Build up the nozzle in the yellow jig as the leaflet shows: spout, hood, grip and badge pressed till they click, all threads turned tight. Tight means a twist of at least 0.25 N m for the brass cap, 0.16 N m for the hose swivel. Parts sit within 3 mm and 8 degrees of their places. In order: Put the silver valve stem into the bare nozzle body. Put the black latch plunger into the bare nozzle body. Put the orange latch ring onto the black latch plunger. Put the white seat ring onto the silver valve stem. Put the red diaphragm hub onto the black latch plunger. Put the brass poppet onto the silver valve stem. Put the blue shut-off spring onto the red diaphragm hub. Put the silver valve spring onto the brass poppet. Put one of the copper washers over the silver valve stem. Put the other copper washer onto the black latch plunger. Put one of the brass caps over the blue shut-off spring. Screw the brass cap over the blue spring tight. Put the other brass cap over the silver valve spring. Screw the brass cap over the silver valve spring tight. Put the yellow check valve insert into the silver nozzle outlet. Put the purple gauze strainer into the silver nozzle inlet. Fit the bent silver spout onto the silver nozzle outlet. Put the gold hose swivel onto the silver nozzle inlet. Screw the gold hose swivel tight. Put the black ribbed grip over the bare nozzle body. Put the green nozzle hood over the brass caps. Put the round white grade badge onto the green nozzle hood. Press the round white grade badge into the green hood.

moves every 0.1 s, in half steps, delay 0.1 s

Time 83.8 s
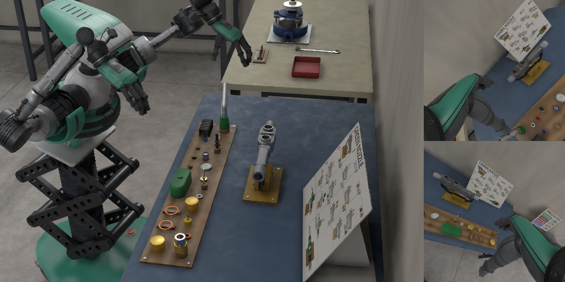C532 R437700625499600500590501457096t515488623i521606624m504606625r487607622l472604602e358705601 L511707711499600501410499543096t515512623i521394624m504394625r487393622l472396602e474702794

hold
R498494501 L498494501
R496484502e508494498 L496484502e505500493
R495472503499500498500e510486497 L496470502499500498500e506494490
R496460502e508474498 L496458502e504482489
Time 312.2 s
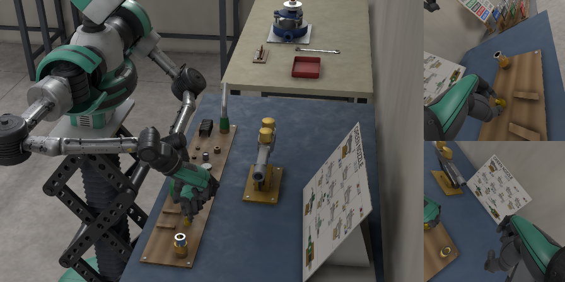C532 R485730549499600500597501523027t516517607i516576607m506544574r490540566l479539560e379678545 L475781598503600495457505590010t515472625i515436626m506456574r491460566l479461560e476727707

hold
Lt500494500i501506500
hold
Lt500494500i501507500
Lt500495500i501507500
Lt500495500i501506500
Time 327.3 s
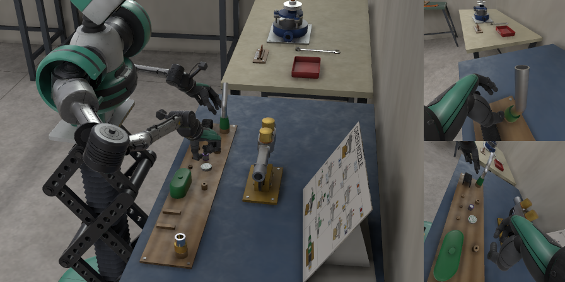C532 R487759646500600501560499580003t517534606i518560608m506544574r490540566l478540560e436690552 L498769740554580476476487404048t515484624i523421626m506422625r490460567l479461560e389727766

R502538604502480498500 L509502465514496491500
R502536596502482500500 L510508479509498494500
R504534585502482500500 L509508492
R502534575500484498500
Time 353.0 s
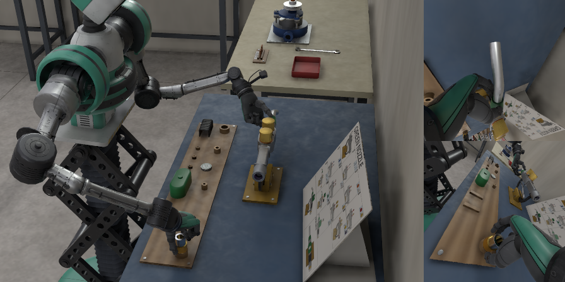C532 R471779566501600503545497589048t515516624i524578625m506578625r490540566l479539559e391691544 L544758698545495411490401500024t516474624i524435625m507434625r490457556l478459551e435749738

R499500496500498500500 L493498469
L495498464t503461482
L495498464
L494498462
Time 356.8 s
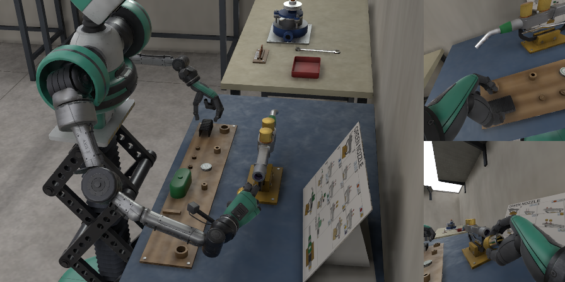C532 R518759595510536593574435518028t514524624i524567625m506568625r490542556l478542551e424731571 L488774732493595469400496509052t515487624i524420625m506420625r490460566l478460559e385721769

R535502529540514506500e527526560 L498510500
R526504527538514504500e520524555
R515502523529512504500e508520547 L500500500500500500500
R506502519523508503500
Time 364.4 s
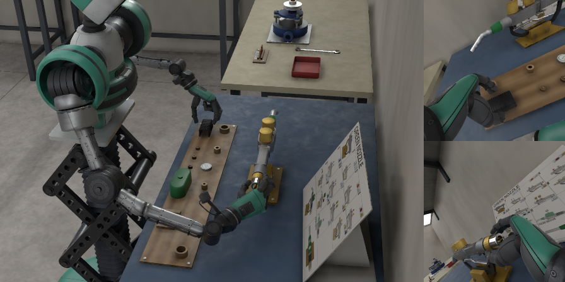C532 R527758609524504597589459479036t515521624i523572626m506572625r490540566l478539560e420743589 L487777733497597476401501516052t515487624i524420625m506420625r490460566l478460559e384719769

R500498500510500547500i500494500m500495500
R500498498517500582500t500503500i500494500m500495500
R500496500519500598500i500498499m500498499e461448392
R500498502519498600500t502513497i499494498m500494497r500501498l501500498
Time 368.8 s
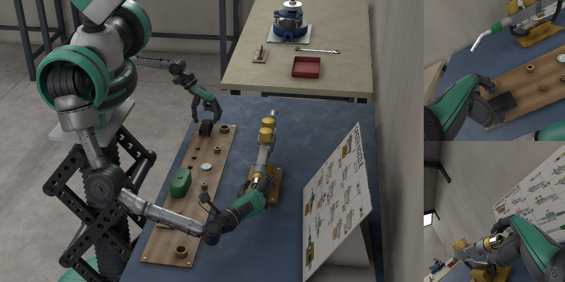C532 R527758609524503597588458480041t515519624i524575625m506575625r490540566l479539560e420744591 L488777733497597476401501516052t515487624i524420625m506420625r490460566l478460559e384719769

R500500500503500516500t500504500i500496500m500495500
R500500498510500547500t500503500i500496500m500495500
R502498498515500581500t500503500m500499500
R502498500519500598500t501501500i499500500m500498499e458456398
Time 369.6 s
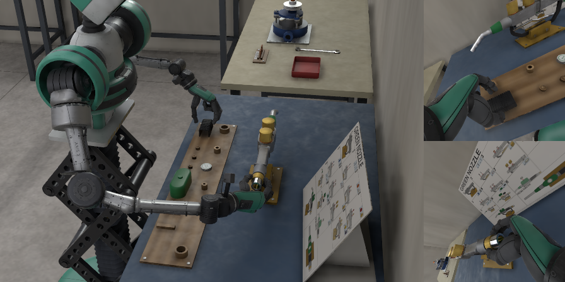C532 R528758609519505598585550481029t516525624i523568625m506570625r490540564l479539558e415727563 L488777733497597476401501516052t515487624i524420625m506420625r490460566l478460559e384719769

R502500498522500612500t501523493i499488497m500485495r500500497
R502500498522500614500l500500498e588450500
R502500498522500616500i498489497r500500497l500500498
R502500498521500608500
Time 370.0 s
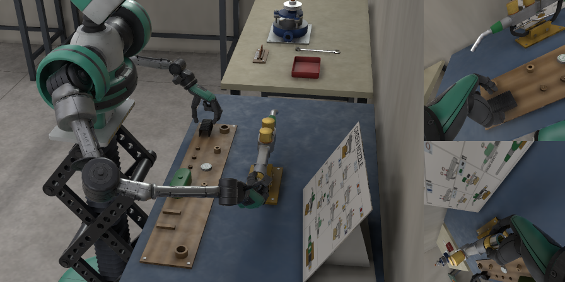C532 R528758609516503599533594491028t516526624i524568625m506569625r490540561l479540555e427718560 L488777733497597476401501516052t515487624i524420625m506420625r490460566l478460559e384719769

R502500498519498590500m499486495r500501497l500501498
R500498498516498574500
R500498500514500565500
R500498500509500541500t501523493r499501498l500501498
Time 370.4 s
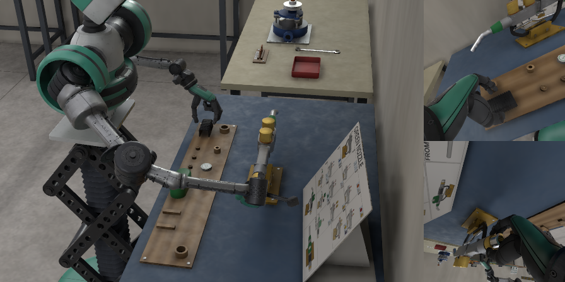C532 R528759609515501599462592505028t516526624i524568625m506569625r491541558l479540553e451711574 L488777733497597476401501516052t515487624i524420625m506420625r490460566l478460559e384719769

R498496500506500517500
R498496498
hold
Rt500522493r500502499
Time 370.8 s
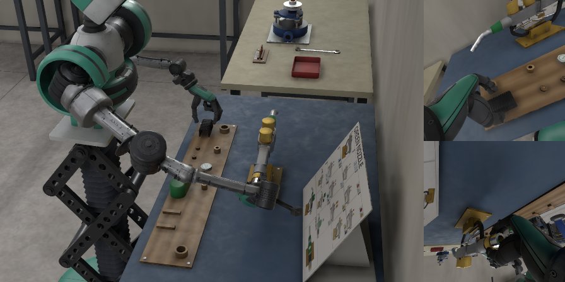C532 R528759609515500599450586508028t516526624i524568625m506570626r490541556l478541551e454710577 L488777733497597476401501516052t515487624i524420625m506420625r490460566l478460559e384719769

R498498500500500500500
hold
hold
hold
R498498498501500496500t499520494i499490498m500487495
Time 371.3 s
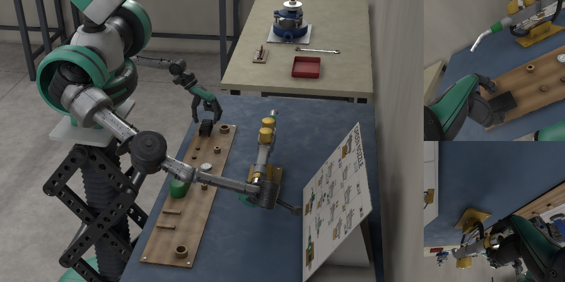C532 R528759609515501599449586507028t516526624i524568625m506570626r490543555l478541551e454710577 L488777733497597476401501516052t515487624i524420625m506420625r490460566l478460559e384719769

R500498498499500488500t500509498i499496499m500494498
R500498498496500464500t500499500i499500500m499500500
R500498498491500439500i500501500m500501500
R498496498486500425500t500498500i500502500m500502500
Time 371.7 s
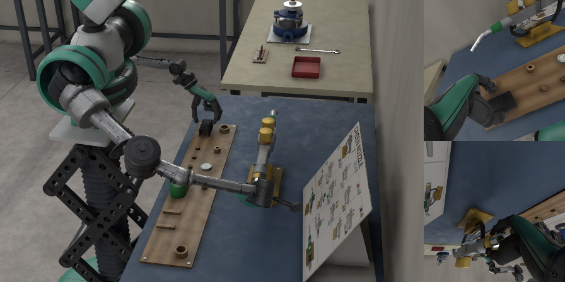C532 R528759609515501599463593505031t516524624i524569625m505571626r490543555l478541551e450711573 L488777733497597476401501516052t515487624i524420625m506420625r490460566l478460559e384719769

R498496500483500410500t499498500i500502500m501502500
R498498502480500394500t499497500i500504500m500504500e393526447
R497496503478500384500t499495500i500504500r500498504l500500503
R497496503477502380500t499495500l500499503
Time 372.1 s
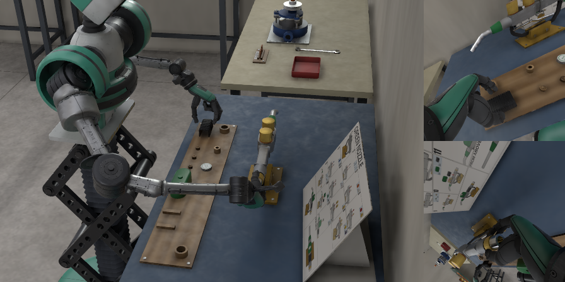C532 R528759609515504599537592490038t516521624i524573625m506575626r490543556l478541551e426718560 L488777733497597476401501516052t515487624i524420625m506420625r490460566l478460559e384719769

R497496503479502382500t499497500i500502500r500498507l501498506
R498496502480500386500r500500504l500499504e432586555
R500498500479502390500m501500499r500500503l500500503e451610606
R497502496480504394500r500500502l500500502e475612644
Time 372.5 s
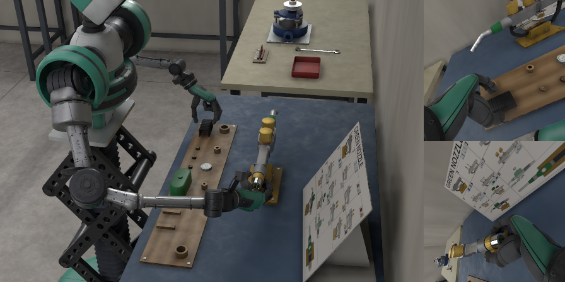C532 R528758610517505598588544482043t515518624i524575625m506575626r490541562l478540557e415728564 L487777733497597476401501516052t515487624i524420625m506420625r490460566l478460559e384719769

R495506495480504396500r500500502
R495508497480504396500t500501500r500500502
R498502500485504409500r500500502l501500501
R500500500493504446500
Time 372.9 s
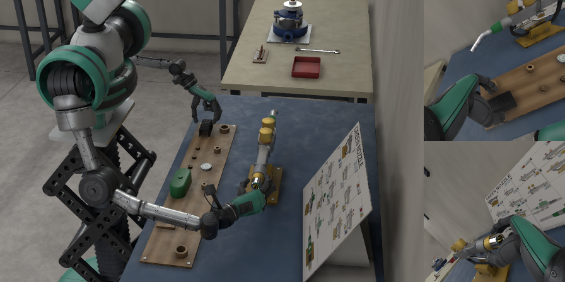C532 R527758609523504597591465480042t515518624i524575625m507575625r490541565l478540558e419745593 L488777733497597476401501516052t515487624i524420625m506420625r490460566l478460559e384719769

R500500500r500499501
Rl500499501
hold
Rt500504500i500496500m500496500
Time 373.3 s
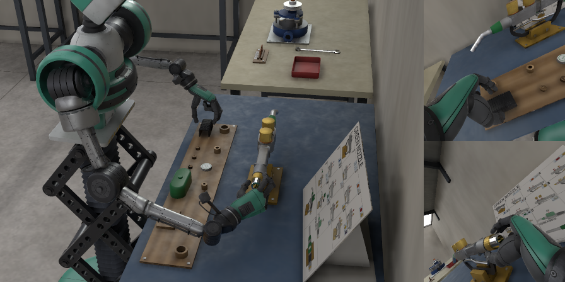C532 R527758609524503597588457479042t515518624i524575625m507575625r490540566l479539559e421745594 L488777733497597476401501516052t515487624i524420625m506420625r490460566l478460559e384719769

R500500500500500502500t500505500
R500500498501500504500i500495500m500496500
R500500498502500508500t500504500i500495500m500496500
R500500498503500524500t500504500m500496500
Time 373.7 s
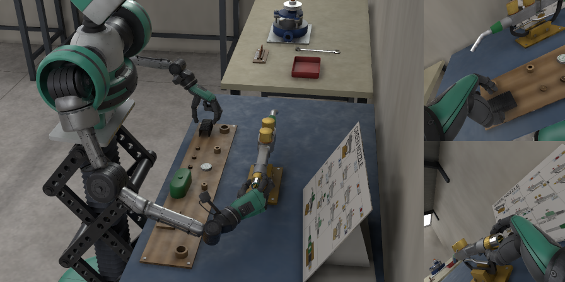C532 R527758609524503597589459479034t515523624i524571625m507571625r490540566l478539560e421745594 L488777733497597476401501516052t515487624i524420625m506420625r490460566l478460559e384719769

R502500498511498561500t500499500i500498500m499500500
R502498498517498590500t501507498i499497499m499497499l500501499e445470403
R502496500520500602500t502517496i498492498m499493498r500500497l501501498e462438367
R502496502521502602500t503527492i498489497m500489496l501501497e494406356
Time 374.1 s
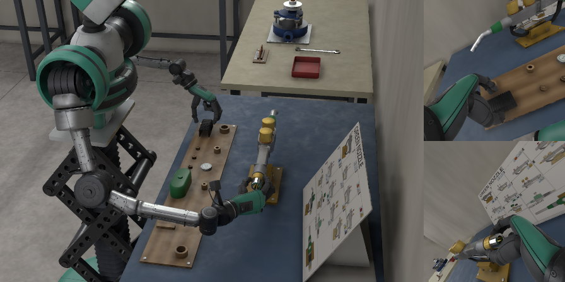C532 R527758609521505598598505479031t515524624i524569625m506570625r490540566l478539559e414743585 L488777733497597476401501516052t515487624i524420625m506420625r490460566l478460559e384719769

R502498500521502602500t503524493r500500497
R502500498520500604500t504524493i499488497m500487496r500500497l501500498
R502500498521500608500r500500497l500500498e564424456
R502500498522500612500l500500498
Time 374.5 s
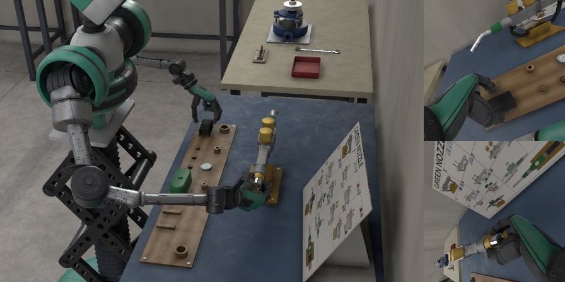C532 R528758609517505598569571485028t515526624i524568625m506570625r490540562l479540556e417725561 L488777733497597476401501516052t515487624i524420625m506420625r490460566l478460559e384719769

R502500498522500614500r500500497l500500498
R502500500522500614500
R502500500520500602500t502524492r500501497l500501498
R502500500518500584500
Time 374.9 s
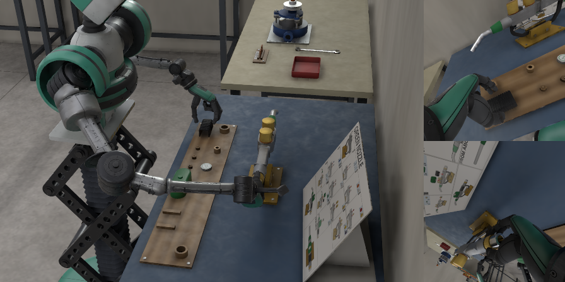C532 R528759609515502599488599500028t515526624i524568625m506569625r490540559l479540554e439715565 L488777733497597476401501516052t515487624i524420625m506420625r490460566l478460559e384719769

R502500500515500572500
R500500500512498557500r500501499l500501498
R500498500506498529500
R500498500504500509500
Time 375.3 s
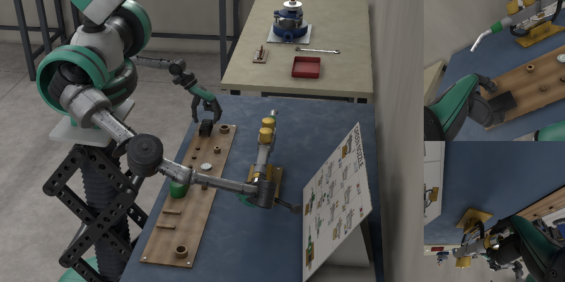C532 R528759609514500599450587507028t515526624i524568625m506570625r490541557l478541551e454710577 L488777733497597476401501516052t515487624i524420625m506420625r490460566l478460559e384719769

Rm500486495r499501499
hold
hold
R500498500499500496500t501513497i499493499m499492498
R500498500499500488500t500501500i500499500m500499500r501500500
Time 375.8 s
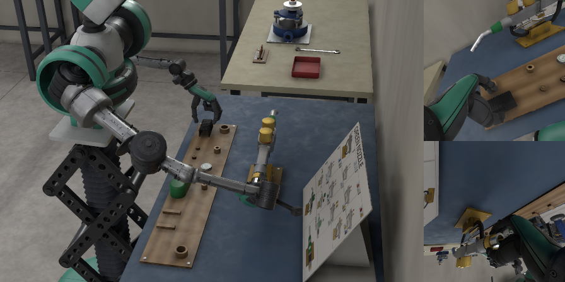C532 R528759609515500599450586508028t515526624i525568625m507570625r490542556l478542551e454710577 L488777733497597476401501516052t515487624i524420625m506420625r490460566l478460559e384719769

R500500500495500466500t500499500i500501500m500501500
R500498500490500441500t500499500i500501500m500502500e427518434
R498498498486500425500t500498500i500502500m500502500
R496498501483500412500t499498500i500503500m500502500
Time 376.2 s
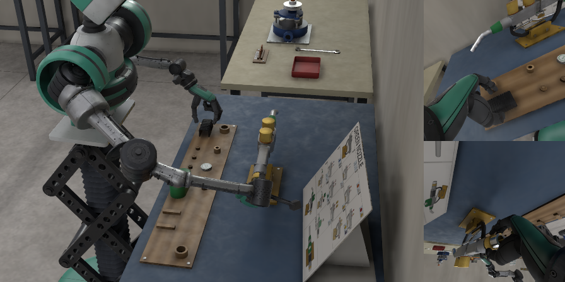C532 R528758609514501599477597502032t516524624i525570626m506572626r491542556l478542551e442714566 L488777733497597476401501516052t515487624i524420625m506420625r490460566l478460559e384719769

R498498500480502396500t499494500i499505500m500504500r500498502l500499501
R498498500478502386500m500503500r499498506l501498505
R498498500478502384500l500499504
R496498501478500386500m500500499l500499503e420550511
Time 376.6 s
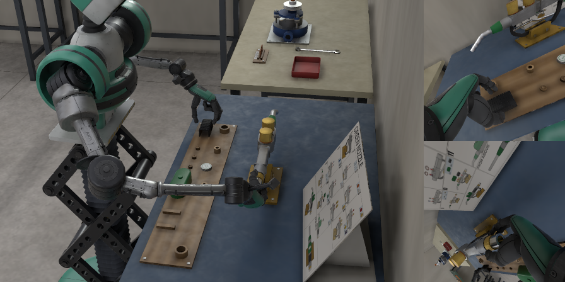C532 R528758609516504599548587489042t515519624i524575626m506576626r490540560l479540554e422721560 L488777733497597476401501516052t515487624i524420625m506420625r490460566l478460559e384719769

R498500502479500390500r500500502l500500502
R500500502479502392500r500500502e451604596
R498504500479504392500r500500502e474622649
R495510497479504392500r500500502l500500502e509596658
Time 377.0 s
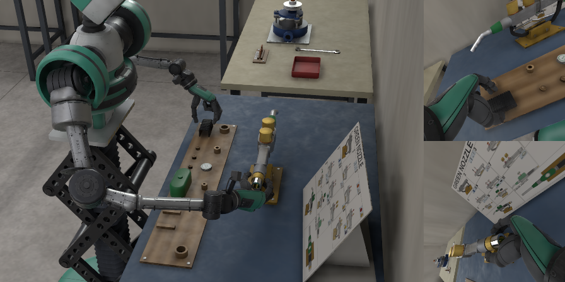C532 R528757610519506598595526480042t515518624i524575626m506575625r490540563l478540556e412739576 L487777733497597476401501516052t515487624i524420625m506420625r490460566l478460559e384719769

R496510499482502393500r500500502
R496506503485502411500r500500502
R498502502494502450500l501500501
Rl501500501
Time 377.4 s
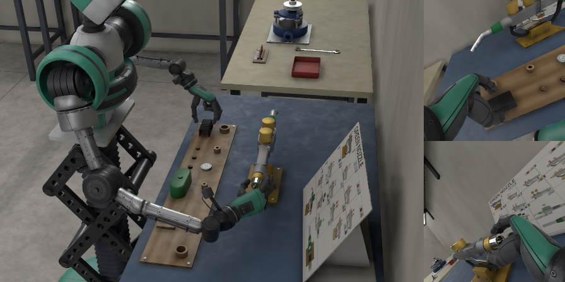C532 R527758609524504597589459480043t515518624i524575626m506575625r490540565l478540558e421745594 L488777733497597476401501516052t515487624i524420625m506420625r490460566l478460559e384719769

hold
Rl500499501
Rt500505500i500494499m500496500
R502500502500500502500
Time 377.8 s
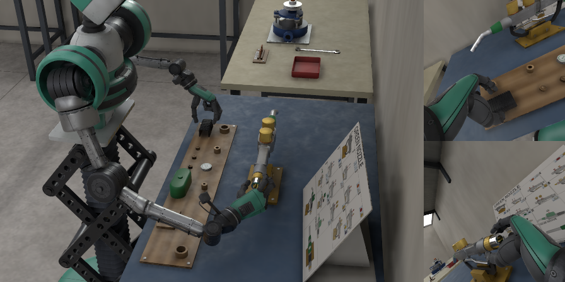C532 R527758609524503597588457480043t515518624i524575626m506575625r490540566l479539559e421745594 L487776733497597476401501516052t515487624i524420625m506420625r490460566l478460559e384719769

R502500500501500504500t500505500i500494500m500496500
R500500500502500508500t500504500i500496500m500496500
R498500498504500528500t500499500i500496500m500496500
R500498498512500565500i499500500m500496500e448496450
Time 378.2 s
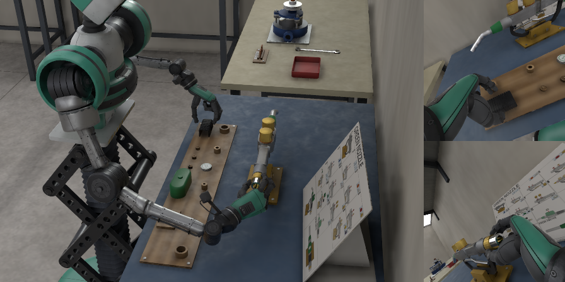C532 R528758609524503597589460479033t515522624i524569625m506571625r490540566l478539560e421745594 L488777733497597476401501516052t515487624i524420625m506420625r490460566l478460559e384719769

R502496498518500594500t501504500i499498500m500499500e443466394
R502496502520500602500t501514497i499494498m500495498r500501498l501501498e467424352
R500500500521500602500t502524494i499489497m500491496r500500497e502398356
R500504498521500602500t503525492i499488497m499488495l501501497
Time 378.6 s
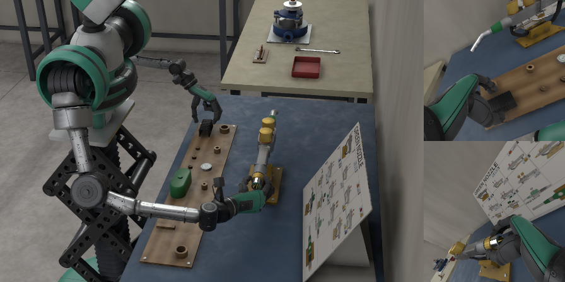C532 R528757610520505598596516479030t515523624i523567625m506570625r490540566l479539559e412738575 L487776733497597476401501516052t515487624i524420625m506420625r490460566l478460559e384719769

R502504498520500604500t503524493m499486495r500500497
R502502498519500608500i498488497r500500497l500500498
R499502496520500612500r500500497l500500498
R500502498522500614500t501524492r500500497l500500498
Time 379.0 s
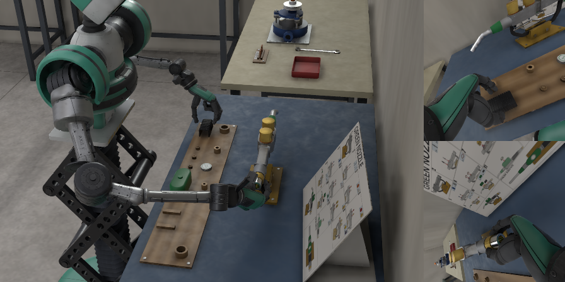C532 R528758610517504598560579487027t516525624i524566625m506569625r490540562l479540556e421721559 L488777733497597476401501516052t515487624i524420625m506420625r490460566l478460559e384719769

R500502498522500614500
R500500498519498600500t500524492r500501497l500501498
R500500498515498583500
R498500498515498572500
